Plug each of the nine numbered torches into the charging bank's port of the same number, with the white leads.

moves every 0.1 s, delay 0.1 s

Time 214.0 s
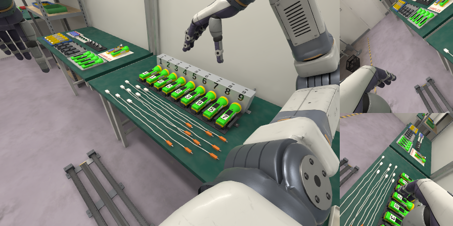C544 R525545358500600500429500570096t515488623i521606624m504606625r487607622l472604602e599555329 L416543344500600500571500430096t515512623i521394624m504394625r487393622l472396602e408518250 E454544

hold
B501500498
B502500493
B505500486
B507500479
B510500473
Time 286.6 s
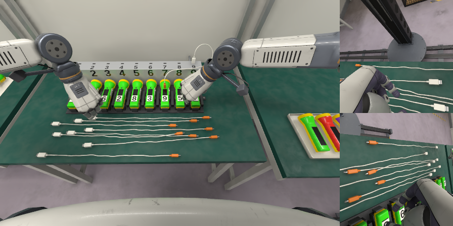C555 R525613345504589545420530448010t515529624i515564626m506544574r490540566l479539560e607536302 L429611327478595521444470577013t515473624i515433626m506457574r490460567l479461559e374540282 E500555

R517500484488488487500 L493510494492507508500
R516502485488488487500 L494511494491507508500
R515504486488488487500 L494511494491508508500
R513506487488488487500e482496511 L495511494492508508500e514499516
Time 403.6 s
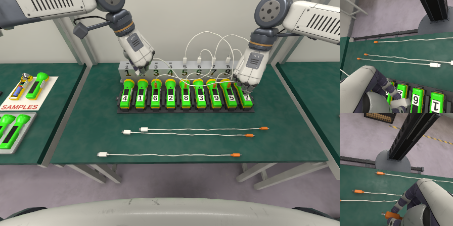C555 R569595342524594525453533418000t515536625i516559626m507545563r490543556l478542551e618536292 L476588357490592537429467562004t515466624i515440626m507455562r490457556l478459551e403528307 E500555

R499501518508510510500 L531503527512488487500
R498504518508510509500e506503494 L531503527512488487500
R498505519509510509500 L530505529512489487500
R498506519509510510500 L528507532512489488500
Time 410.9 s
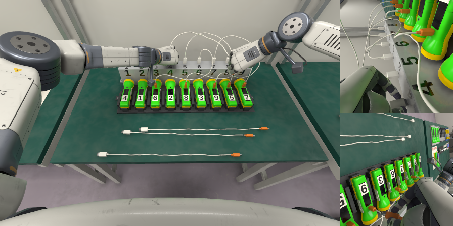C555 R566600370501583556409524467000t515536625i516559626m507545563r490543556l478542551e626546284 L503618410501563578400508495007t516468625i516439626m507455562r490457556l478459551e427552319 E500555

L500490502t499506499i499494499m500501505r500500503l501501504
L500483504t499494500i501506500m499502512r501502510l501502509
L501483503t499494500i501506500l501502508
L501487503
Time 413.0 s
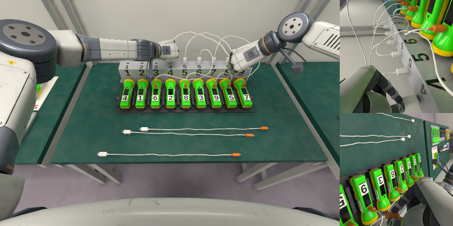C555 R566600370501583556409524467000t515536625i516559626m507545563r490543556l478542551e626547285 L502611412501562578400508495000t515461624i516447625m507457565r490460558l479460553e428547320 E500555

L500513499r499499499l500499499
L500516500
L499517501m500499499r500498499l500499499
L499516500498500501500
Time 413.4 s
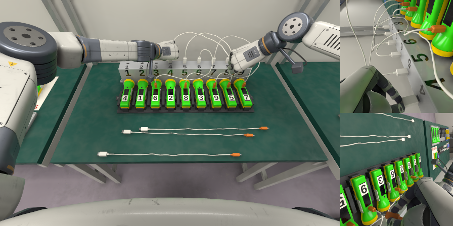C555 R566600370501583556409524467000t515536625i516559626m507545563r490543556l478542551e626547285 L502612412501562579400508495000t515461624i516447625m507456563r490458556l478459551e428548320 E500555

L500513501
hold
hold
hold
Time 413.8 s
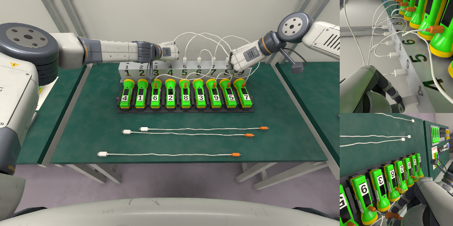C555 R566600370501583556409524467000t515536625i516559626m507545563r490543556l478542551e626547285 L503613412501562579400508495000t515461624i516447625m507455563r490457556l478458551e428549320 E500555

R496502503500500500500 L499508501499500500500t502485494
R492502503 L499504501t501492497i502509496m500501503r499501502l500501501
R484502504 L499501501500500500500t501503499i500497499m500503505r500502506l501502505
R477502504501501501500 L499500500t500509501i499490500m500501507r500504507l501503506
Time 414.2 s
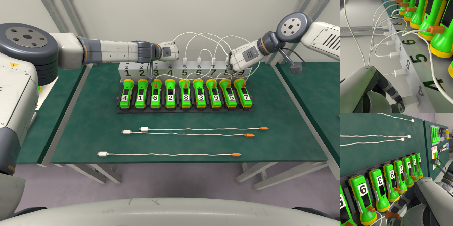C555 R565600370501582557409524467000t515536625i516559626m507545563r490543556l478542551e626547286 L503613411501562579400508495000t515461624i516447625m507455563r490457556l478458551e428548320 E500555

R468502504e490496512 L500497496t500511501i498489500r500501507l501502507
R460503503501501502500e485495518 L500492490t500511501i498489500m500500503
R456502503502501502500 L497485480t500504500i499495500m500500502r500499503
R454503503 L491480472499502501500i500499500m500500502
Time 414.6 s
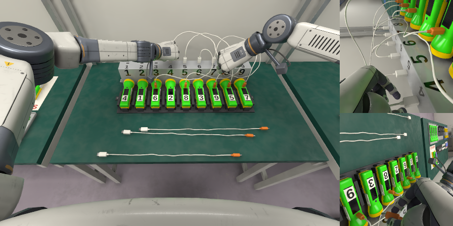C555 R553601371501582557408523468000t515536625i516559626m507545563r490543556l478542551e621546290 L503612409501562578400508495010t515471624i515436625m507456570r490460564l479461558e425548319 E500555

R453503504502502501500 L478482467496505505500t500499500m499500502
R453503504501502502500 L465485467494508508500t500499500i500502500m499500502
R453503504502502502500 L454491468492509510500m500500502
R455503504502501502500e473494521 L450493471491509510500m500500502e498456489
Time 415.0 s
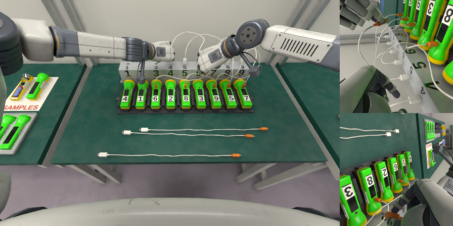C555 R535603373501581559407522471000t515536625i516559626m507545563r490543556l478542551e613546298 L495606398502565576400502501011t515471624i515435625m506457572r490459566l479461559e416535315 E500555

R461503503 L454494477492508509500e499452481
R469502504501501501500 L457497479492508509500e493466483
R473501503501501501500 L461492481493507509500e486475484
R470502502501501502500 L465498480493507508500e477493485
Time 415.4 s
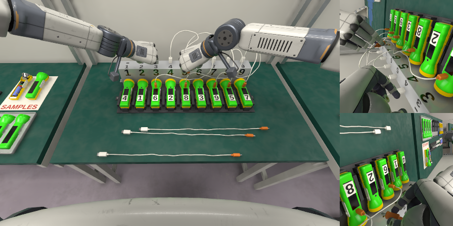C556 R520603375500580560406521473000t515536625i516559626m507545563r490543556l478542551e604543305 L478603388503571570401491512010t515471624i515436625m506457574r490459566l479461559e413516307 E500555

R462503503501501502500 L457496478493507509500e470494480
R456503505502501502500 L449496475493507508500e464496475
R453503504502501501500 L447495473494507507500e461499472
R453504504502502502500 L447495472496505505500t500501500i500499500e458504469
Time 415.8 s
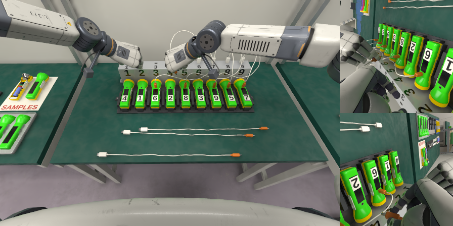C555 R508604376499579561405519474000t515536625i516559626m507545563r490543556l478542551e593543311 L465602381501577564404483522010t515471624i515436625m506457574r490459566l479461559e401514300 E500555

R453505503502502502500 L449495471497503504500e457508465
R454507502503503503500 L449495471498502502500e457512461
R454508502504503504500 L449496472e458516458
R454509502505504505500 L448496472t500501500i500499500e458522454
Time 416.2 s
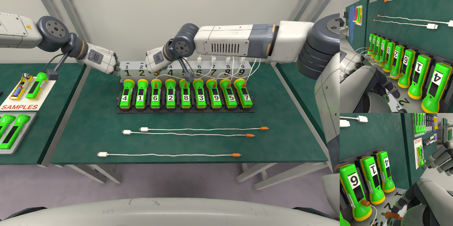C555 R488606378499577564404517478000t515536625i516559626m507545563r490543556l478542551e579543317 L442600368500580560407478529011t515472624i515435625m506457574r490459566l479461559e385517287 E500555

R454511501505505505500 L448496471e460529451
R455512500506505505500t501512496i502489496 L448496471t500501500i500499500e463538449
R455513500506506506500t501514496i502487496 L449496471e469543450
R456514500506506507500t501515495i502485495 L452496474t500501500i500499500e476541453
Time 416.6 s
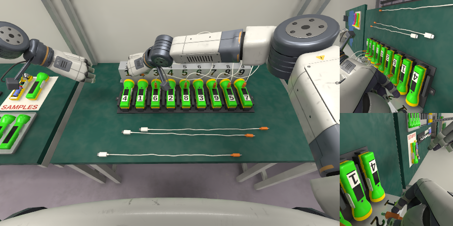C555 R472610379499573568402513484000t515536625i516559626m507545563r490543556l478542551e564546320 L424599358500580560407478529012t515473624i515434625m506457574r490459566l479461559e369528268 E500555

R458516500506506507500t502517494i503484494 L457496476e484536462
R463518501507506506500t501518493i503481493e473547495 L466497482e490525472
R472523503506506506500t502519492i504481492e478556491 L477499487e495516481
R483526505506505505500t502519493e485558487 L487499493e499509490
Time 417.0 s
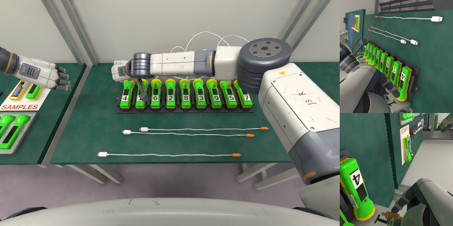C555 R453616380498567574400505493000t515537624i516559626m507545563r490543556l478542551e552559319 L405597348500580560407479529014t515473624i516433625m506457574r490459566l479461559e361542252 E500555

R494527507505504504500e491547487
R499523506504503503500e496533489
R500516505t502516494i499484494m500500499l500500499
R499509502501501502500t502511496i498489496
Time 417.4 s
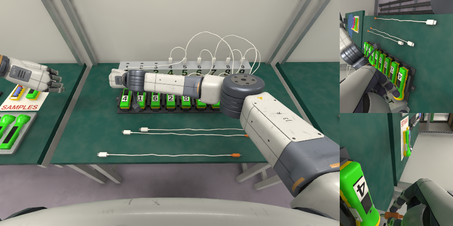C555 R449626382499562578400500499000t515537624i520558626m507545563r490543556l478542551e547577315 L401597346500580560407478529014t515473624i516433625m506457574r490459566l479461559e360545249 E500555

R500504501501500501500t502509497i498491497
Rt503509497i501491497l501500500
Rt502510497
R500499500m500500501
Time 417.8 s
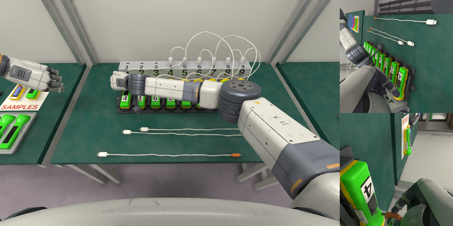C555 R449628383499561579400498500000t515536624i516559626m507545562r490543556l478542550e547580314 L401597346500580560407478529014t515473624i516433625m506457574r490459566l479461559e361545249 E500555

hold
hold
hold
R500501499
R500503499501501499500
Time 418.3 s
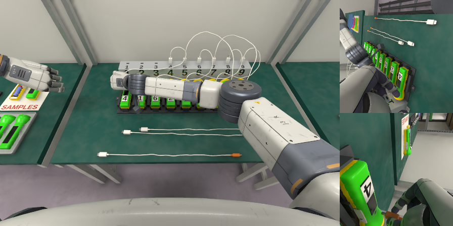C555 R449628382499561579400498500000t516536624i516559626m507545563r490543556l478542551e547580314 L401597346500580560407478529014t515473624i516433625m506457574r490459566l479461559e360545249 E500555

R501505498502501498500
R501506498503500498500
R501506498
R500506499501500500500
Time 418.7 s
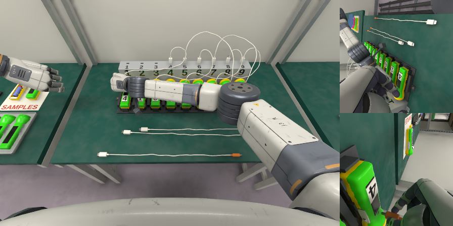C555 R449630382500559581400500500000t516536624i516559626m507545563r490543556l478542551e547581313 L401597346500580560407478529014t515473624i516433625m506457574r490459566l479461559e360545249 E500555

R500505501500500501500
R501504501499500501500
R502503501499500501500t500510497
R501503501499500501500
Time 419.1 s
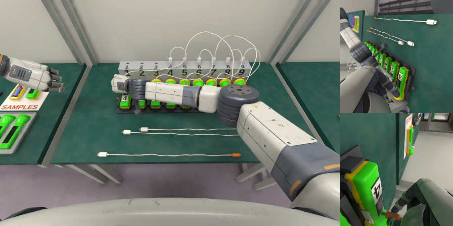C555 R449631382500559581400499500000t516537624i516559626m507545563r490543556l478542551e547583313 L401597346500580560407478529014t515473624i516433625m506457574r490459566l479461559e360545250 E500555

R501503501499500501500i502489497
R501503501t501512496i502487496
Rt501514496i502485495
Rt502515495i503484494
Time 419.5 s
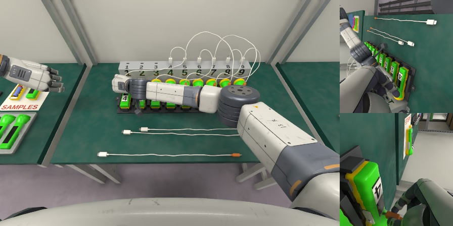C555 R449632382499560580400498500000t515537624i516559626m507545563r490543556l478542551e547583313 L401597346500580560407478529014t515473624i516433625m506457574r490459566l479461559e360545250 E500555

Rt502517494i503482493
Rt502519493i503480492
Ri503480492
R501503501499501500500
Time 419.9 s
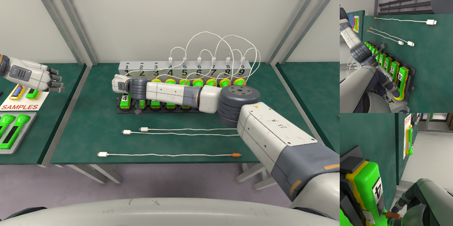C555 R449632382499560580400498500000t515537624i516559626m507545563r490543556l478542551e547583313 L401597346500580560407478529014t515473624i516433625m506457574r490459566l479461559e360545250 E500555

R501503502497501501500
R502504503496500501500
R503505504495500501500
R503506503
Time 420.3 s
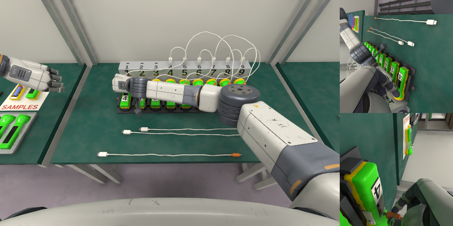C555 R449632383498562578400497500000t514538624i516559626m507545563r490543556l478542551e547583313 L401597346500580560407478529014t515473624i516433625m506457574r490459566l479461559e360545250 E500555

R502505502500500501500
R502506501504500500500
R502507500507500500500
R502507499506501499500
